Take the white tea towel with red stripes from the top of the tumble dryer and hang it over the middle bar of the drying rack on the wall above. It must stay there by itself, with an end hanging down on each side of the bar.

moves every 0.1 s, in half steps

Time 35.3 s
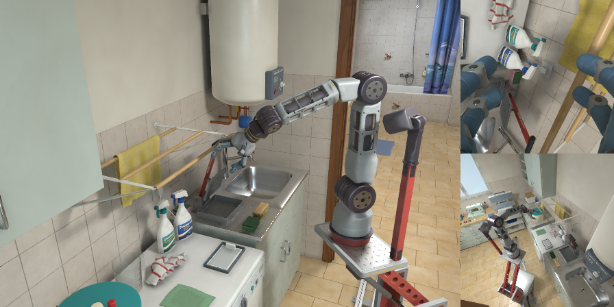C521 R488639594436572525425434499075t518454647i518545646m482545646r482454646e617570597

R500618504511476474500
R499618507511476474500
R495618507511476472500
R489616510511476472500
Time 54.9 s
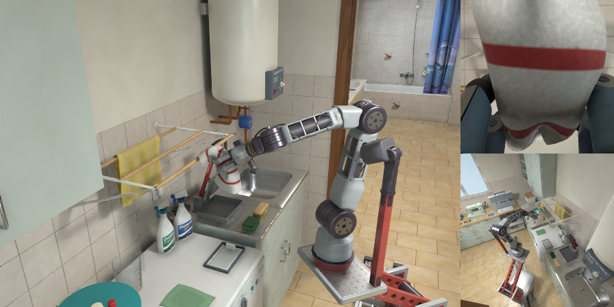C521 R483640594422551537457500410000t520497646i518512647m482512646r482497647e621597598

hold
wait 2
R500484500
R503466501499500498500
R503442501497500495500
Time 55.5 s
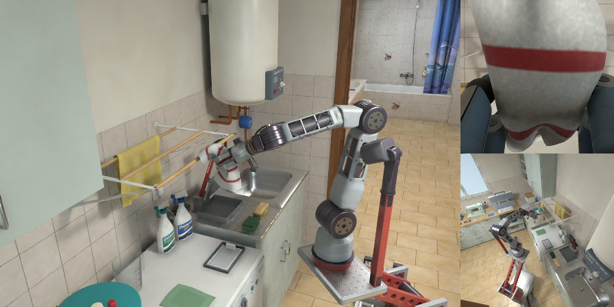C521 R483637594422551537457500410000t520497646i518512647m482512646r482497647e621597598

R502424499497500490500
R502408499496500488500
R502398499495500489500
R495392503495500489500
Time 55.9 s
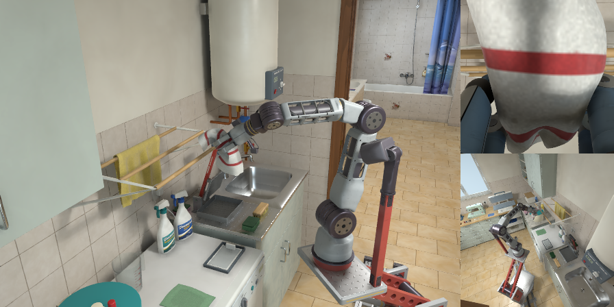C521 R484619594426558535457500410000t520497646i518512647m482512646r482497647e619597597

R482396509494500488500
R460408518492500484500
R440420528491500482500
R421446538493500481500
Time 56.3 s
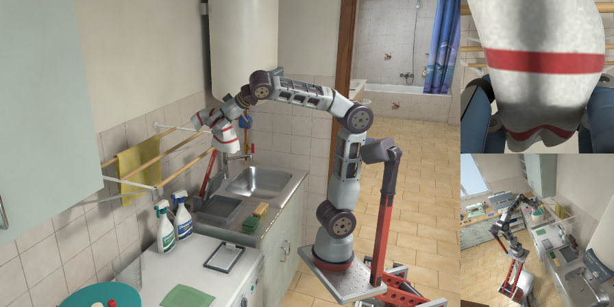C521 R477600597433567531457500410000t520497646i518512647m482512646r482497647e604595592

R410468543493500481500
R403490547491500482500
R401502548492500484500
R406512545495500491500
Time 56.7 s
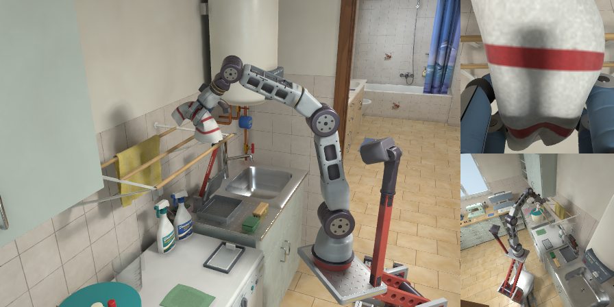C521 R458597606443578527458500409000t520497646i518512647m482512646r482497647e574597591

R413522542
R426526535
R435530531
R442536527
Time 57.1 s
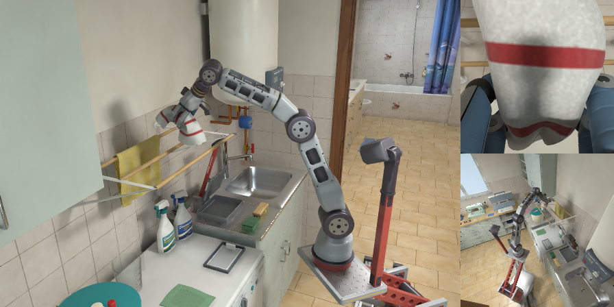C521 R442602614444579526458500409000t520497646i518512647m482512646r482497647e557603593

R446540527500500500500
R451544523498500496500
R459546521497500495500
R471540513496500493500
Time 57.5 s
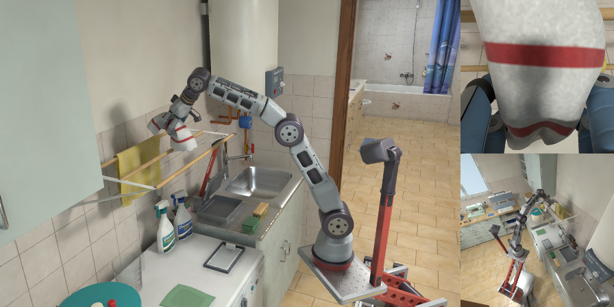C521 R432611619446580525458500409000t520497646i518512647m482512646r482497647e547607596

R481534507498500492500
R488532506498500492500
R489532505497500495500
R489532505496500493500
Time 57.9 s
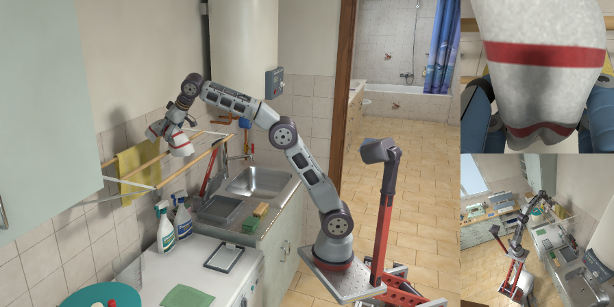C521 R429618620450583524457500409000t520497646i518512647m482512646r482497647e543610597

R489532505496500493500
R489530505496500493500
R493524504497500495500
R495518503
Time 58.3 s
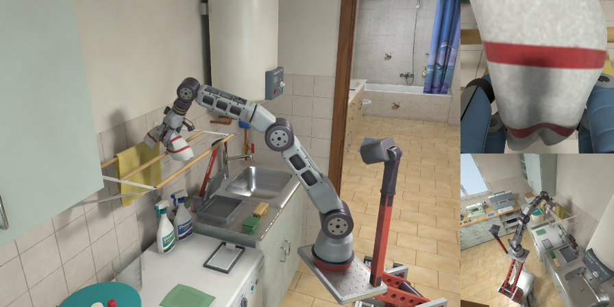C521 R427624621454586522457500409000t520497646i518512647m482512646r482497647e539612598

hold
hold
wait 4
Rt498522486i500462476m500464478r500535475
Rt498491501i500493497m500495498r500502497
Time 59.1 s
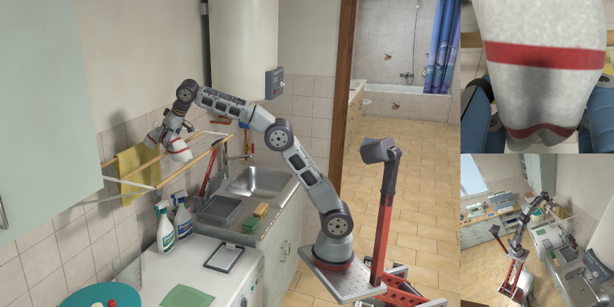C521 R427625621454586522457500410000t520497646i518512647m482512646r482497647e540612598

Rt498456504i500536502m500537503r500456503
Rt498441501i500552500m500552500r500444501
Rt499448498i500555498m500554498r500441497
Rt500474496i500530496m500529496r500467495
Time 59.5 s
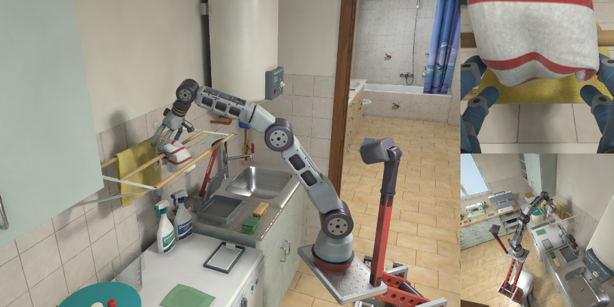C521 R427625621454586522458500409104t518439648i518559648m482560648r482443648e540612598

Ri500510498m500510498r500487497
Ri500501499
hold
Rt500501500m500499500
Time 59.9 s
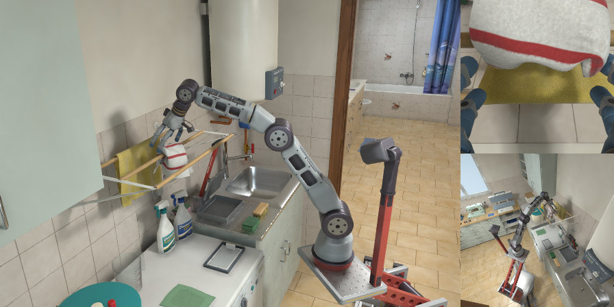C521 R427625621454586522458500409112t518435647i518563646m482565647r482436647e540612598

hold
hold
hold
hold
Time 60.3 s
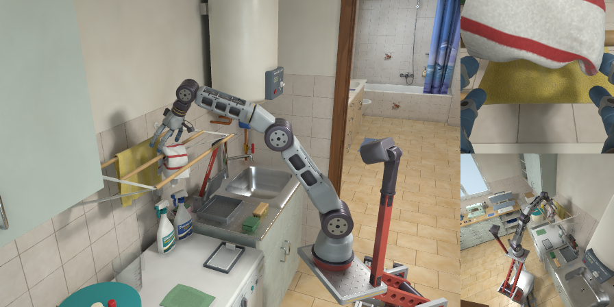C521 R427625621454586522458500409111t518436647i518564646m482564647r482436647e539612598

hold
hold
hold
hold
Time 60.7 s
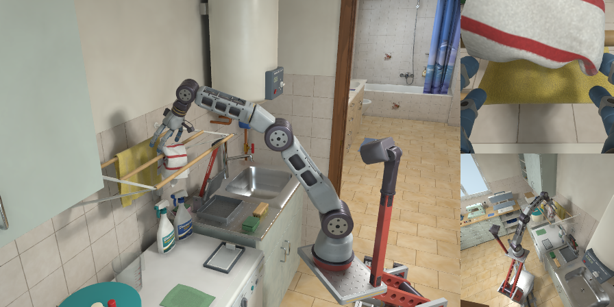C521 R427625621454586522458500409111t518436647i518564646m482564647r482436647e539612598

hold
hold
hold
hold
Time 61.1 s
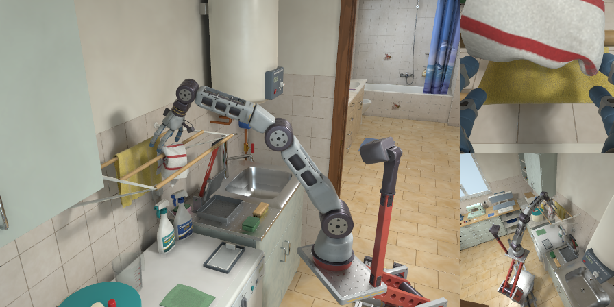C521 R427625621454586522458500409111t518436647i518564646m482564647r482436647e539612598

hold
hold
hold
hold
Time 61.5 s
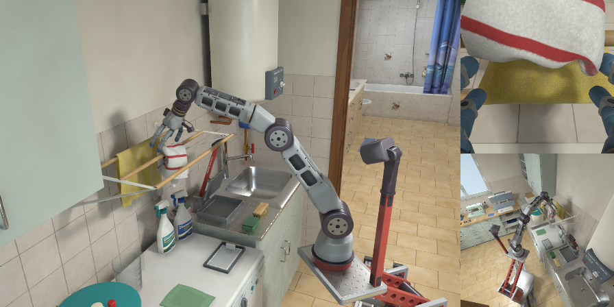C521 R427625621454586522458500409111t518436647i518564646m482564647r482436647e540612598

hold
hold
hold
hold
